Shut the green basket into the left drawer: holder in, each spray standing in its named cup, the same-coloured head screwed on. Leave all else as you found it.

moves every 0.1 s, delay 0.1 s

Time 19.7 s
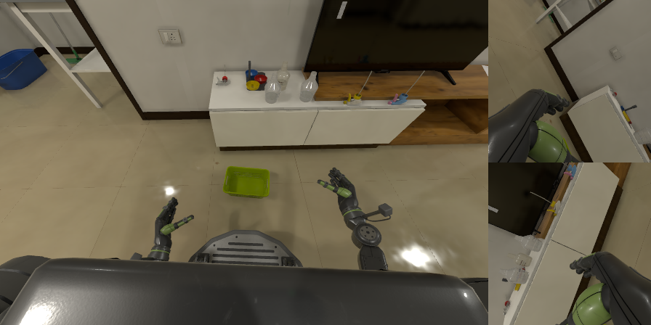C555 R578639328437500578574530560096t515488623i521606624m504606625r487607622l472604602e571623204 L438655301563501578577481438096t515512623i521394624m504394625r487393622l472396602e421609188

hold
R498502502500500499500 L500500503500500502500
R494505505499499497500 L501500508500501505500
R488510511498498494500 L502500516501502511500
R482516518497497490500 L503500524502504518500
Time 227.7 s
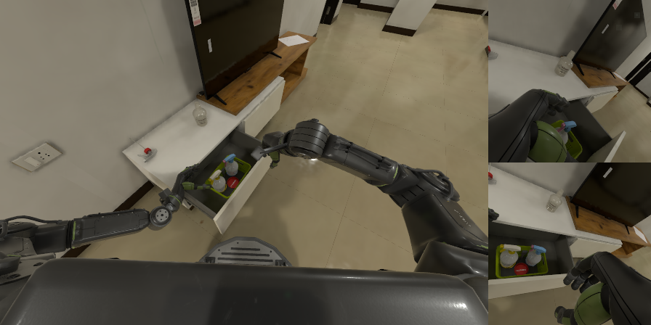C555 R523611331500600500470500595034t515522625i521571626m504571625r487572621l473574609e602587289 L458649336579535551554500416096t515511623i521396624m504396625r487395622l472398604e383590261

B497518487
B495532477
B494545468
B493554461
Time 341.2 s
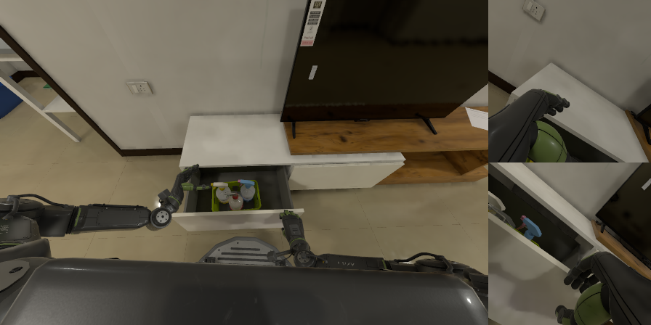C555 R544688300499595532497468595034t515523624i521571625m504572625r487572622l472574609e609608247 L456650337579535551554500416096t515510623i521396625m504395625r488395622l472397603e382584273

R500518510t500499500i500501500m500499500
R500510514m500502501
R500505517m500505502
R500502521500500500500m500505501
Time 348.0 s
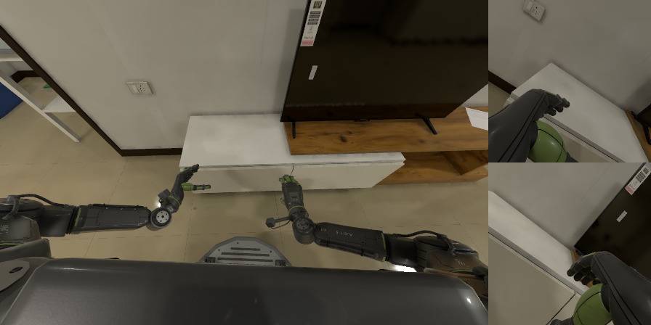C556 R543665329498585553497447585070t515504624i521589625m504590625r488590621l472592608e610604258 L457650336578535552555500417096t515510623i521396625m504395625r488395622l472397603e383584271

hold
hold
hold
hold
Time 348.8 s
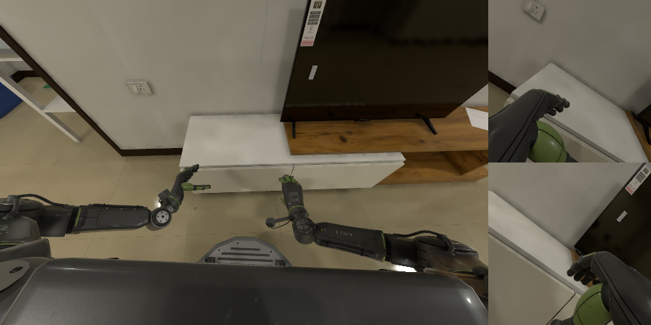C556 R543665329498585553497447585070t515504624i521589625m504590625r488590621l472592608e610604258 L457650336578535552555500417096t515510623i521396625m504395625r488395622l472397603e383584271

hold
hold
hold
hold
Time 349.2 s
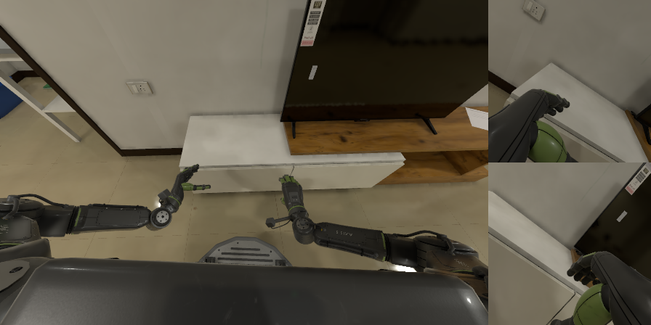C556 R543665329498585553497447585070t515504624i521589625m504590625r488590621l472592608e610604258 L457650336578535552555500417096t515510623i521396625m504395625r488395622l472397603e383584271

hold
hold
hold
hold
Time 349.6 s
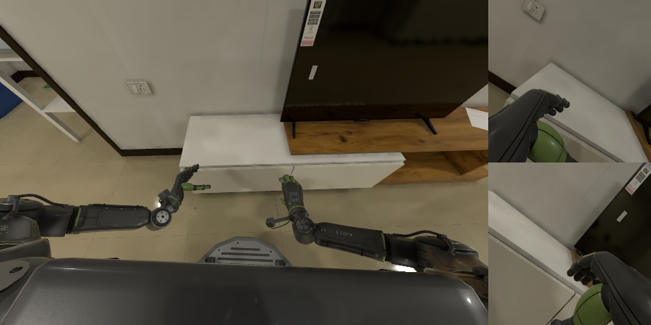C556 R543665329498585553497447585070t515504624i521589625m504590625r488590621l472592608e610604258 L457650336578535552555500417096t515510623i521396625m504395625r488395622l472397603e383584271

hold
hold
hold
hold
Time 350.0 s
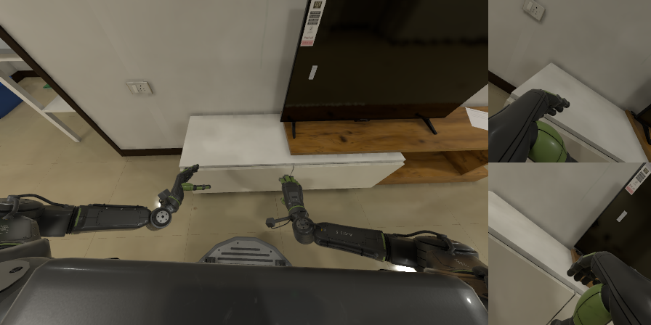C556 R543665329498585553497447585070t515504624i521589625m504590625r488590621l472592608e610604258 L457650336578535552555500417096t515510623i521396625m504395625r488395622l472397603e383584271

hold
hold
hold
hold
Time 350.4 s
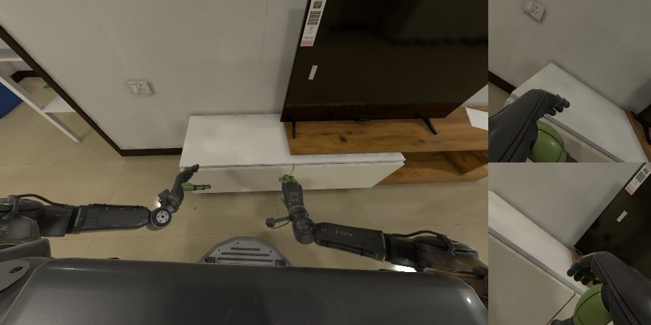C556 R543665329498585553497447585070t515504624i521589625m504590625r488590621l472592608e610604258 L457650336578535552555500417096t515510623i521396625m504395625r488395622l472397603e383584271

hold
hold
hold
hold
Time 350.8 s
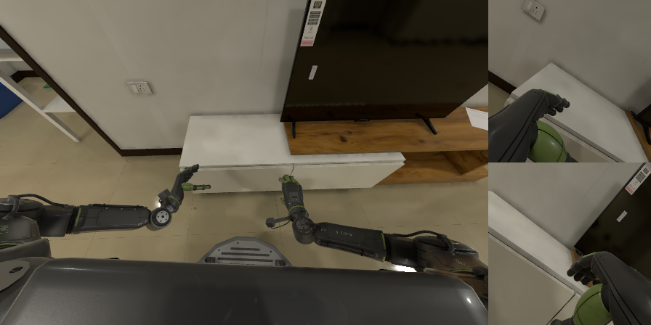C556 R543665329498585553497447585070t515504624i521589625m504590625r488590621l472592608e610604258 L457650336578535552555500417096t515510623i521396625m504395625r488395622l472397603e383584271

hold
hold
hold
hold
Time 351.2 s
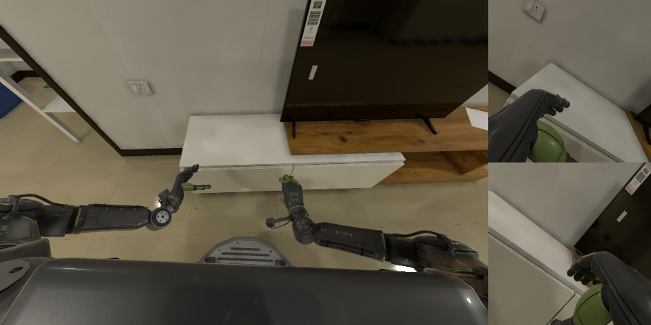C556 R543665329498585553497447585070t515504624i521589625m504590625r488590621l472592608e610604258 L457650336578535552555500417096t515510623i521396625m504395625r488395622l472397603e383584271

hold
hold
hold
hold
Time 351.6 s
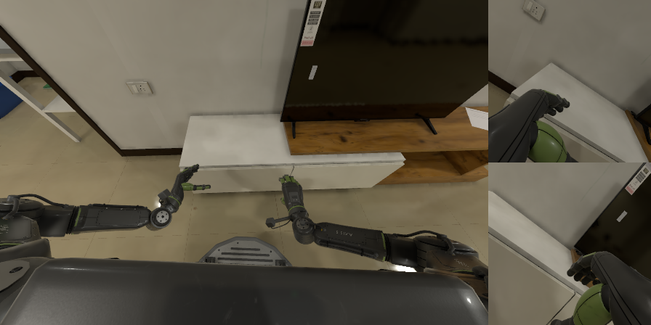C556 R543665329498585553497447585070t515504624i521589625m504590625r488590621l472592608e610604258 L457650336578535552555500417096t515510623i521396625m504395625r488395622l472397603e383584271

done
